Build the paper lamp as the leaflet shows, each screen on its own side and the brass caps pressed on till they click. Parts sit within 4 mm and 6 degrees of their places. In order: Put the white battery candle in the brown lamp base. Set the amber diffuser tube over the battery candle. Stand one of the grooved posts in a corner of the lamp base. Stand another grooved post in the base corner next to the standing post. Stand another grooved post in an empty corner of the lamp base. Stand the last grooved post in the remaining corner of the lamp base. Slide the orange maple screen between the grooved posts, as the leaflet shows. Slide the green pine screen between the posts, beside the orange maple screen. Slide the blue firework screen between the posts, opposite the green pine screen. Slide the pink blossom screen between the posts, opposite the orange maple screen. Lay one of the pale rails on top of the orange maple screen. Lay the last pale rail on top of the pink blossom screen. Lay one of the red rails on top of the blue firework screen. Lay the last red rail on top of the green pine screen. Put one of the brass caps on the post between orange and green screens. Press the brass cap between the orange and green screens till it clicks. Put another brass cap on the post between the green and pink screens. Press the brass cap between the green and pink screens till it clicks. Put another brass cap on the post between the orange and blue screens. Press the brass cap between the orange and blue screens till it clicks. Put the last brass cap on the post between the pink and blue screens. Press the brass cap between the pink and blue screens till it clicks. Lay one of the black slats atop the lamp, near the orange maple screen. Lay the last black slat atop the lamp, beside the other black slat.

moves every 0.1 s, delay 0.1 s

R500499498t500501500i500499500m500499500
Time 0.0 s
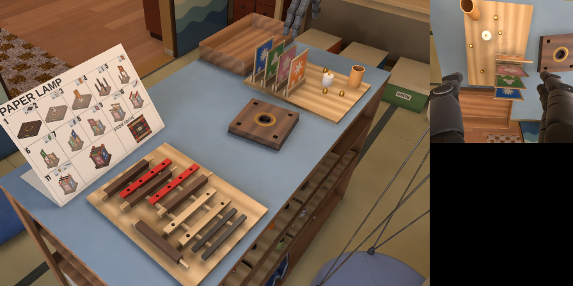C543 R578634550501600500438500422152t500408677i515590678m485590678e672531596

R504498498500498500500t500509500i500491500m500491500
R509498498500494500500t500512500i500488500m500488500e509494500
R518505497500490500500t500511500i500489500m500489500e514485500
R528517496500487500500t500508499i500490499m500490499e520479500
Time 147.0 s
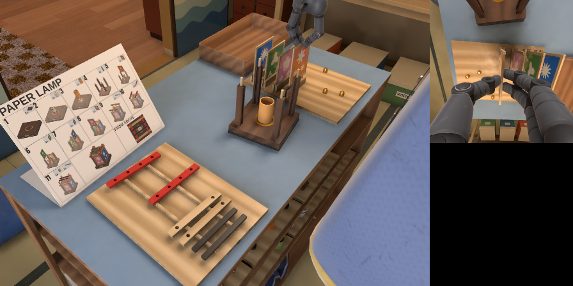C543 R578646538501600501422500563000t500490676i515511677m485510678e666528484

hold
hold
hold
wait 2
R498487498e497491501
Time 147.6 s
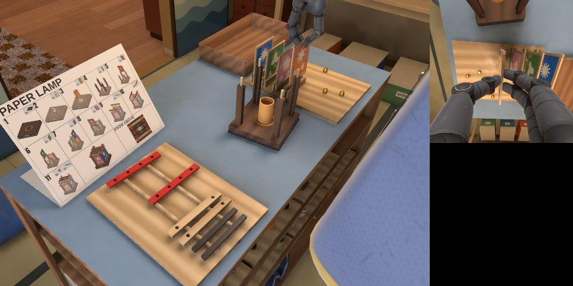C543 R578646538501600501422500563000t500490676i515511677m485510678e666527484

R497475496e498481501
R494462493500499500500e500479500
R491456489e499481500
R485453485500498500500e495484501
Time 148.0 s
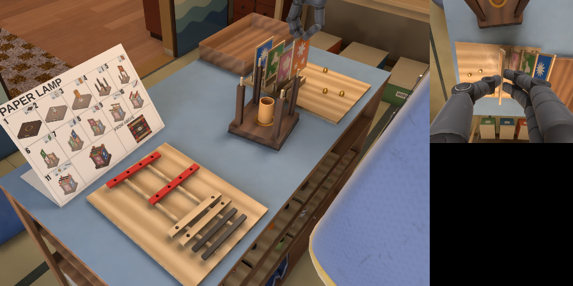C543 R576637537500600501422500563000t500490676i515511677m485510678e666520484

R479454480500497500500e493480501
R474459475500497500500e485471502
R470462472500497500500e481459501
R466466469500497500500e476451500
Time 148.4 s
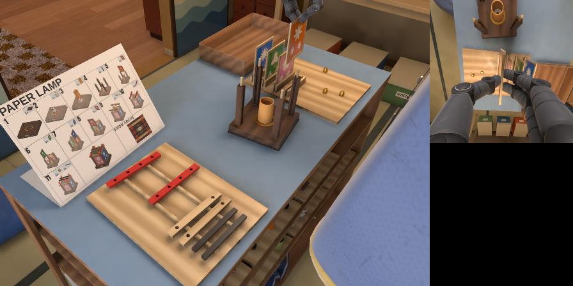C543 R568619529500600502420499560000t500490676i515511677m485510678e665510484

R465473465499497500500e473454499
R464477464499497500500e473468500
R463481464500497501500e475484502
R462486463500496501500e476492503
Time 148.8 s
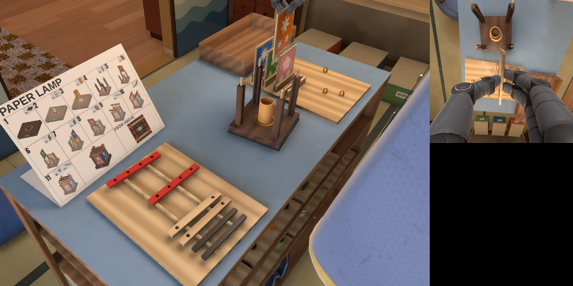C543 R554607516499600502417498556000t500490676i515511677m485510678e654491483

R462490463500496501500e473495504
R463495464500496501500e471498504
R467499468500497501500e473501504
R476504475500497501500e480504503
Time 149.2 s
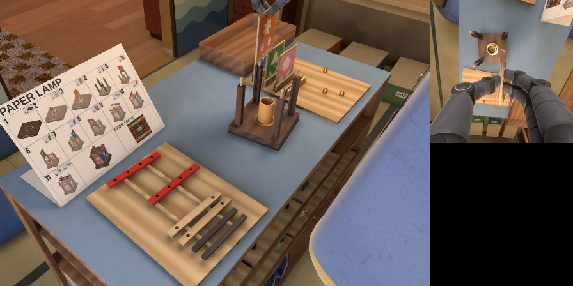C543 R538603501498600503414497552000t500490676i515511677m485510678e642488485

R484507483
R493505491
R499501497499499500500
hold
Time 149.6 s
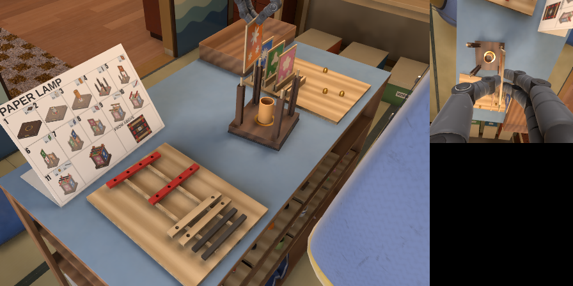C543 R530606494498600503413496549000t500490676i515511677m485510678e636489486

R500498498
hold
hold
hold
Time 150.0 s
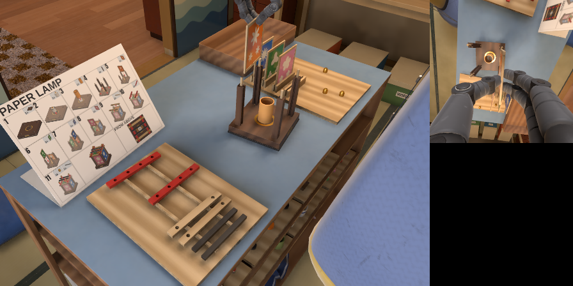C543 R531606494498600502413497549000t500490676i515511677m485510678e636489486

hold
R499504501501500501500
R498509502
R499513501
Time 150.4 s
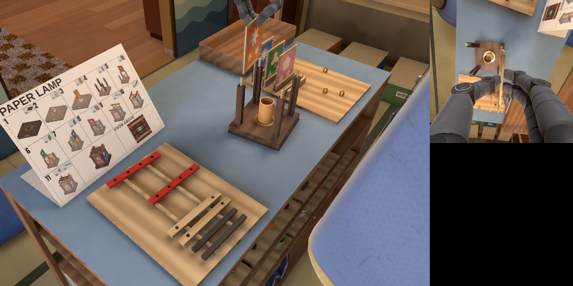C543 R530607495497600503413496549000t500490676i515511677m485510678e636489486

R499514499501500500500
R499514498
R499511498
R500505498
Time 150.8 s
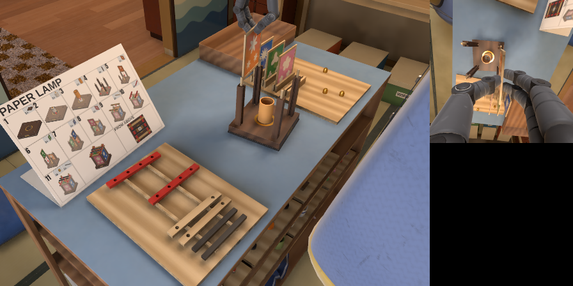C543 R530613495497600504413496549000t500490676i515511677m485510678e635493487

R501501498
hold
hold
hold
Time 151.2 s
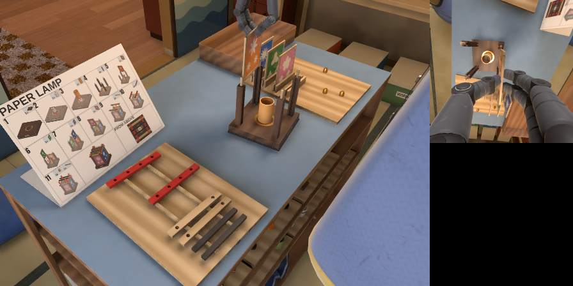C543 R530615495497600504413496549000t500490676i515511677m485510678e635494487

R499501498e498499500
R499503497e500502501
R500504497e500505501
R500504498e499505501
R500502498
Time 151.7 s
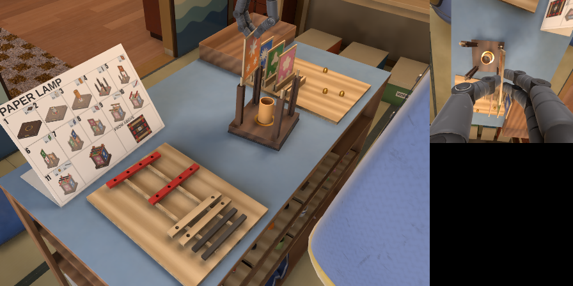C543 R530616495497600504413496549000t500490676i515511677m485510678e634494487

hold
R500499498
hold
hold
R500505499499500500500
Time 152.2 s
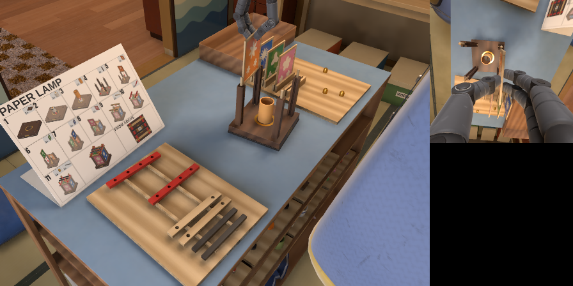C543 R530617495497600504413496549000t500490676i515511677m485510678e634494487

R500513499
R500522499
R500528498
R500533498e496520504
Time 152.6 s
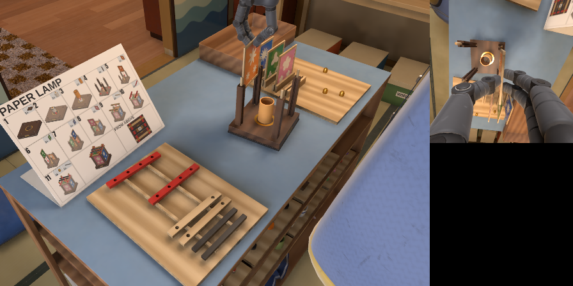C543 R530624495497600502413496549000t500490676i515511677m485510678e633498488

R500534498e493518503
R500535498
R500535498
R500533498
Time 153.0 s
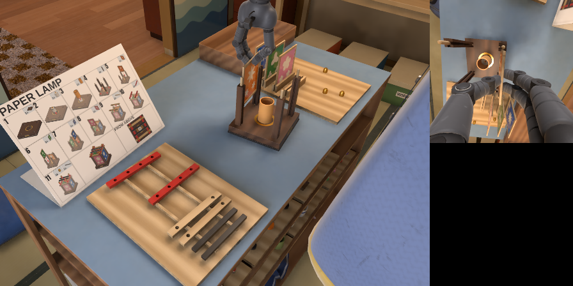C543 R530640495498600502413497549000t500490676i515511677m485510678e630506489

R500531499e494519502
R500524498
R500516498
R500507499
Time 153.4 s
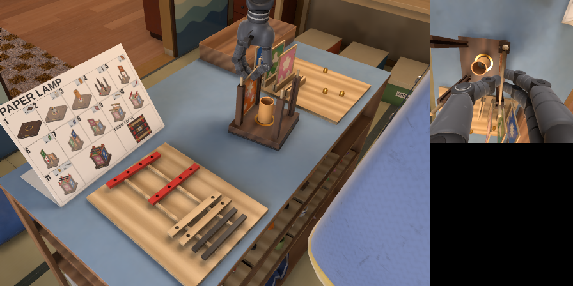C543 R530652495497600502413497548000t500490676i515511677m485510678e627513490

hold
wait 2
Rt500514493i500488495m500487495
Rt500499500i500499500m500499500
Rt500499500i500501500m500501500
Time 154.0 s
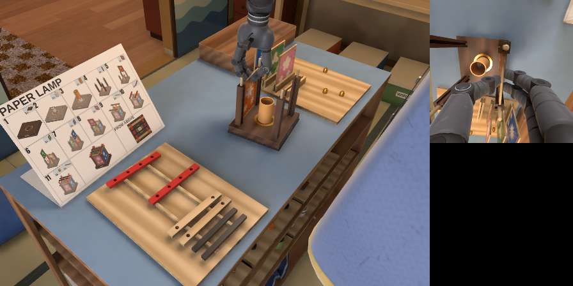C543 R530653495497600503413496548000t500489676i515511677m485511678e627514490

Rt500498500i500503500m500503500
Rt500497500i500504500m500504500
R500499498i500504500m500504500
Rt500497500
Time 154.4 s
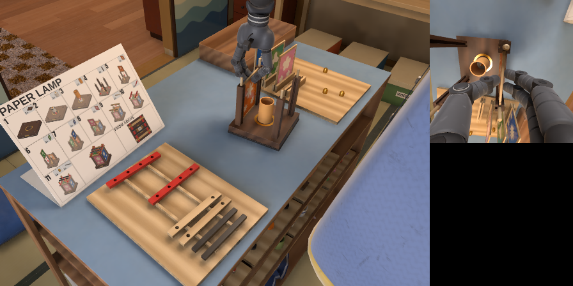C543 R530654495497600503413496548006t500486676i515514677m485514678e627515490

Rt500497500m500502500
Rm500502500
Rt500498500i500501500
R500492499
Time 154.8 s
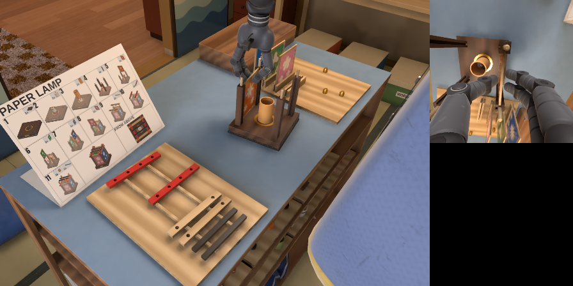C543 R530654495497600503413496548012t500482676i515517678m485517678e627515490

R501481498
R503469502500501500500t500498500i500502500m500501500
R507461510500502500500e513481498
R511463523500503499500e513479497
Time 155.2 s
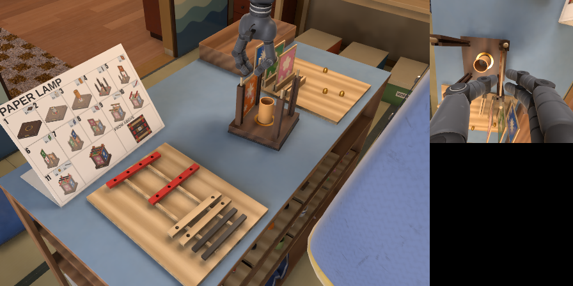C543 R531645496497600503413496549014t500481676i515518678m485518678e630511490

R518473536499503499500e514486497
R522486545499504499500
R523493550499504499500
R525501550500504498500e506504500
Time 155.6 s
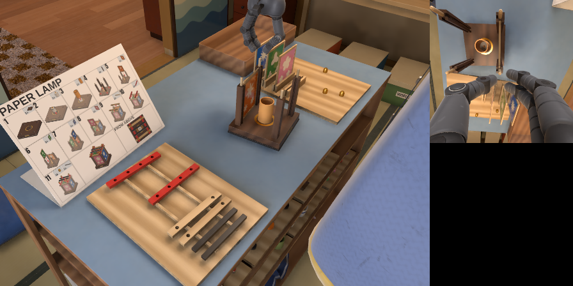C543 R539635513498600502416497554016t500480676i515519678m485518678e637505489

R524505549500504499500e501506501
R523507548500504499500e500507501
R523510547500504499500e494512502
R522512546501503499500e493513502
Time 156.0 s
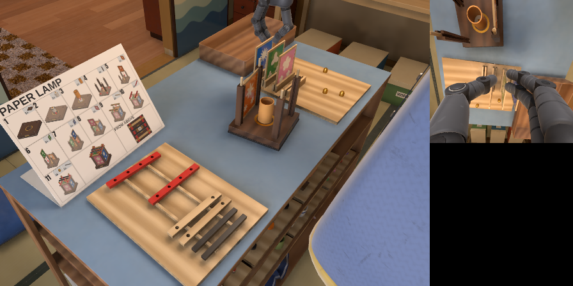C543 R550639534499600500419499558016t500480676i515519678m485518678e639506489

R520515543501503499500e488516503
R516517534501503499500e486516503
R510516522501503499500e489513502
R506511511
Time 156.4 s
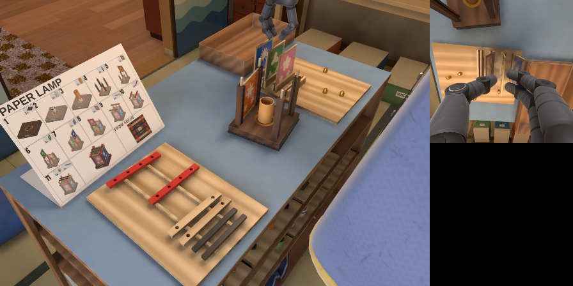C543 R558646551500600499422501562016t500480676i515519678m485518678e636511490

R502503503
R500498499
hold
hold
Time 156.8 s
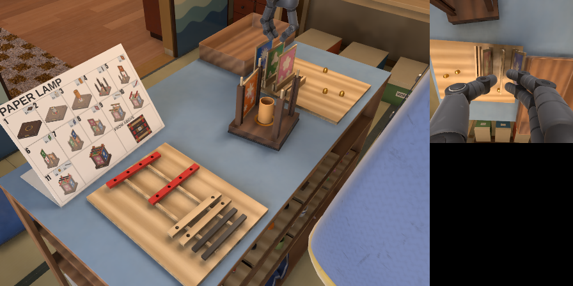C543 R559648553501600500422501563016t500480676i515519678m485518678e635513490

hold
R500507500
R500514500
R500516500
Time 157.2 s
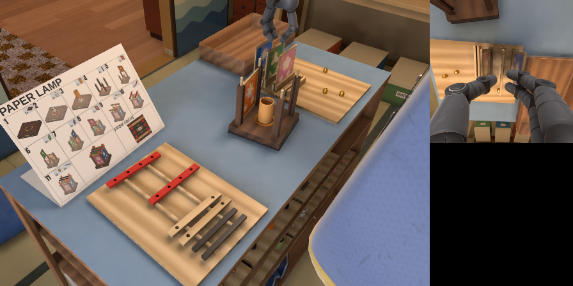C543 R559650554501600500422501563016t500480676i515519678m485518678e634514490

R500514499
R500512498501501501500
R500510498
R501505498
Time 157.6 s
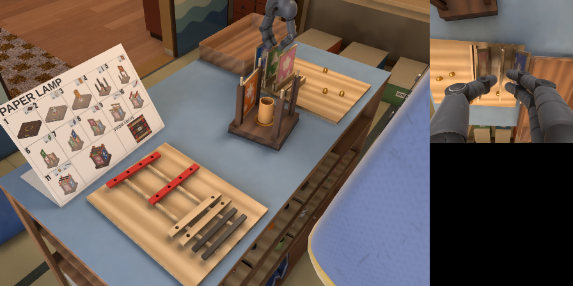C543 R559656554501600501423500564016t500480676i515519678m485518678e633518490

hold
hold
R499498498t500503500i500497500m500496500
Rt500504500i500496500m500495500
Rm500495500
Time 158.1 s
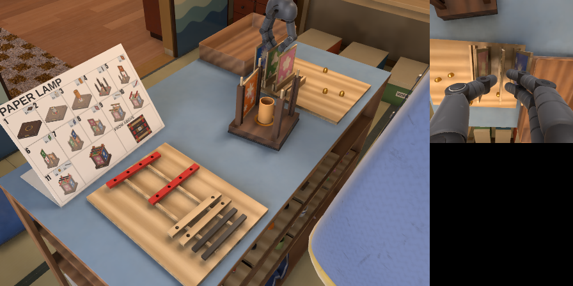C543 R559658554500600501423500564015t500480676i515519678m485518678e633520490

Rt500504501i500496501m500495500
Rt500504501i500496501m500495500
Rt500504500i500495500m500495500
Rt500506500i500494500m500495500
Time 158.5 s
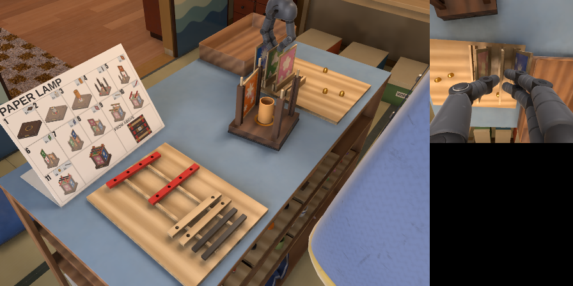C543 R559658554500600501423500564005t500485677i515514679m485512678e633520490

Rt500502499i500498499m500498499
Rt500513494i500491496m500490495
Rt500523487i500483491m500481490
R500497499t500530482i500477488m500475487
R500490498
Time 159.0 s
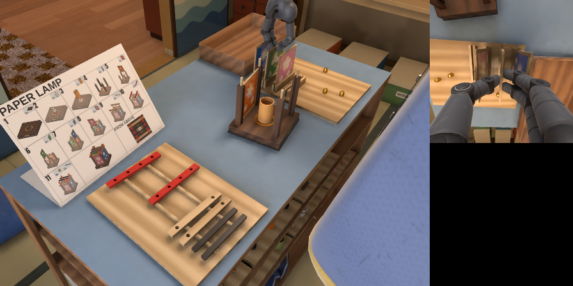C543 R559658554500600501423500563000t500488676i515510678m485510678e633520490

R500483498
R500477498e497488500
R500475498t500528484e496488499
R499476498
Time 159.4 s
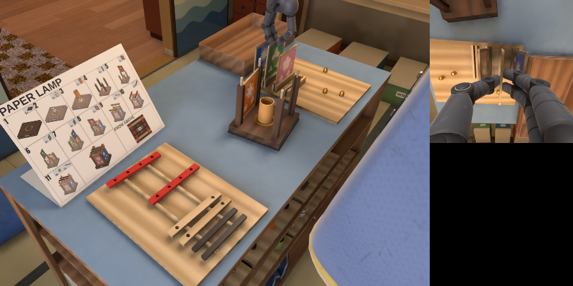C543 R559651554500600501423499563000t500489676i515510677m485510678e635516490

R500483497
R499487500
hold
hold
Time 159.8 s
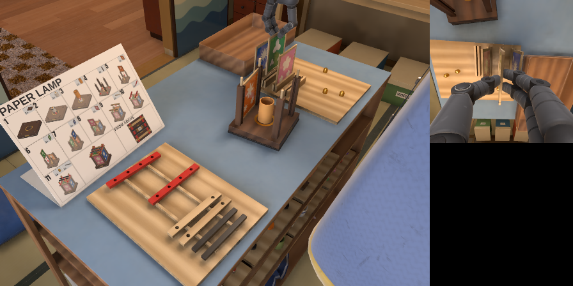C543 R559645554500600501423499564000t500489676i515510677m485510678e636512490

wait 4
R500498498
hold
R500498498
hold
hold
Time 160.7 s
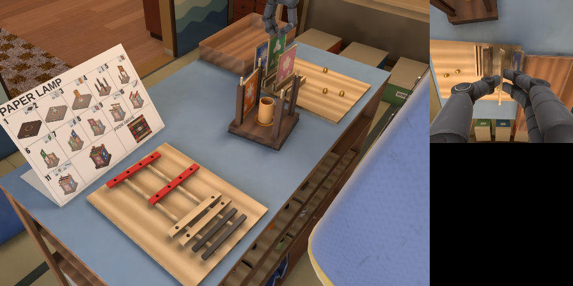C543 R559645554500600501423500564000t500489676i515510677m485510678e636512490

R500487497500498500500
R500475496500497500500
R498461494500495500500
R497453492500492499500e501476497
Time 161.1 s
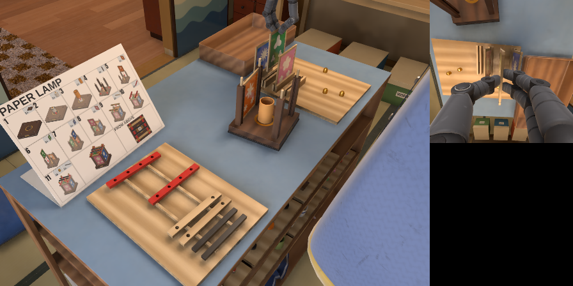C543 R559639553500600501421499561000t500489676i515510677m485510678e638510489

R496448487500489499500e501471496
R494448482499487500500e504472495
R493452476499485500500e504475495
R492455472499483499500e504476494
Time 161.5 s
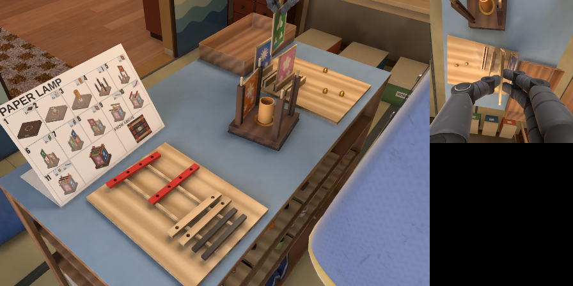C543 R557618548500600501412499547000t500489676i515510677m485510678e642497487

R491462468499482499500e502480495
R490469466499481500500e503483495
R490475465499481500500
R490480464499481500500
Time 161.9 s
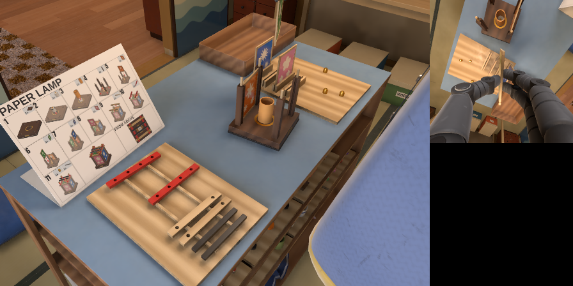C543 R553604535500600501402499522000t500489676i515510677m485510678e645487484

R490483464499481500500
R490487464499481500500
R490490463499482500500e497491498
R490492463499482500500
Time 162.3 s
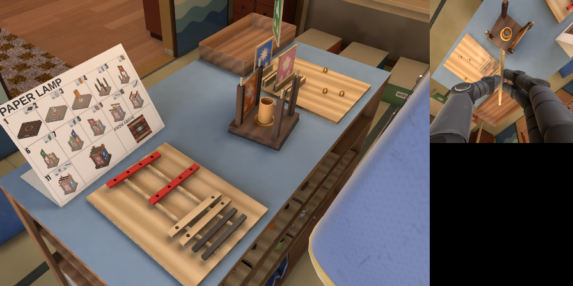C543 R549598520499600500400499494000t500489676i515510677m485510678e648482482

R490494463499481500500
R490496463499481500500
R490499464499481500500
R490500464499481500500e494497500
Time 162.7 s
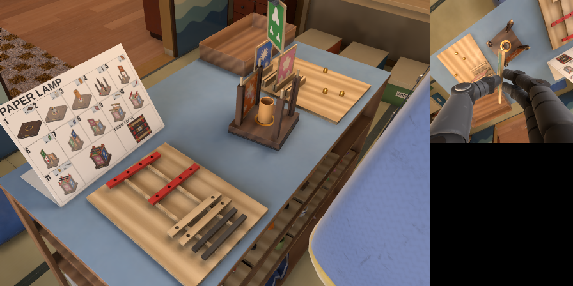C543 R545596505499600500406499467000t500489676i515510677m485510678e647479481

R490502464499482501500m500475487e494497500
R490503464499482501500
R491505465499481500500
R491506466500481500500
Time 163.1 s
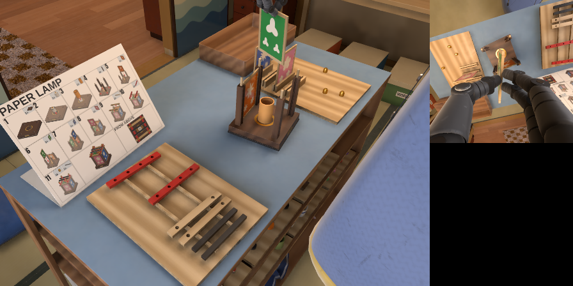C543 R541598491499600499418499443000t500489676i515510677m485510678e644477481

R491508468500481501500
R491509469499482501500
R493510473499483501500e491501501
R494510478499484501500e492502501
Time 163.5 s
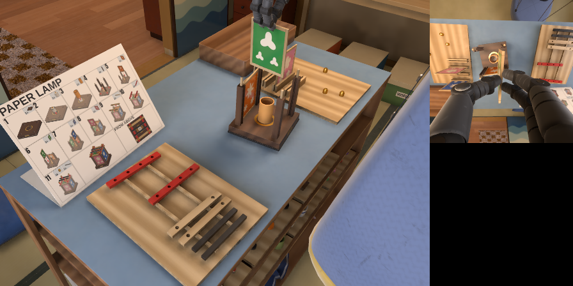C543 R537602478499600498437498423000t500489676i515510677m485510678e640477482

R496508485500488501500
R498506491500492500500
R499502495500495500500
hold
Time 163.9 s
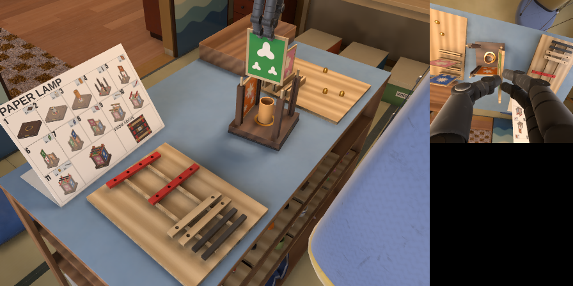C543 R536606473499600498450498413000t500489676i515510677m485510678e637477482

R500499498
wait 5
R499499499
hold
hold
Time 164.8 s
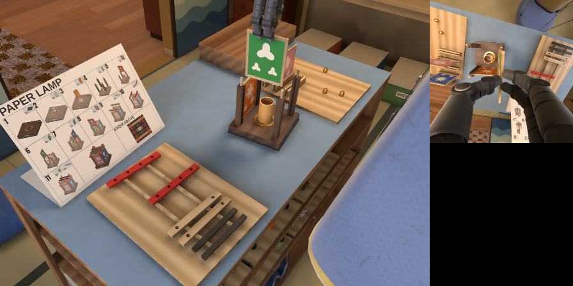C543 R536606473499600498451497413000t500489676i515510677m485510678e636478482

hold
R500501499498501501500
R500504499497501502500
R500508500497500502500
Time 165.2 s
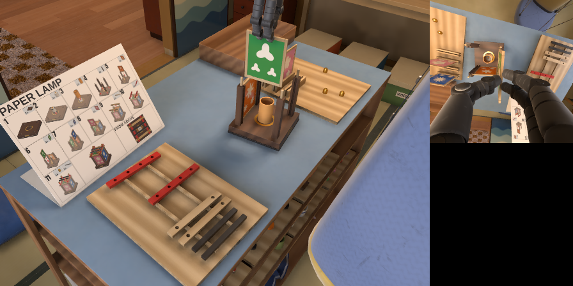C543 R536607473498600496450495413000t500489676i515510677m485510678e637478482

R500511499498500502500
R499513498
R499512498
R499506498t500527485m500474486
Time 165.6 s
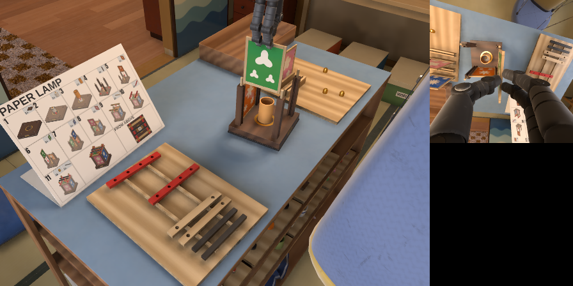C543 R536612473496600493450492414000t500489676i515510677m485510678e639483484

hold
R500498498
hold
hold
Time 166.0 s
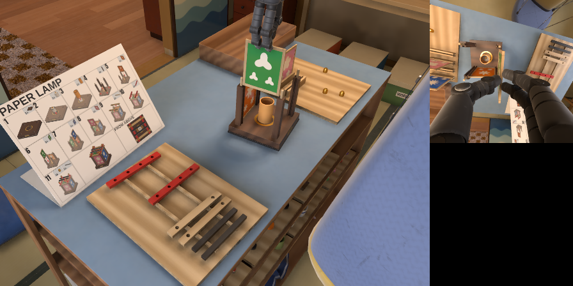C543 R536613473496600493450492414000t500489676i515510677m485510678e639484484

hold
R500501498
R500503498
R500505498
R500505498
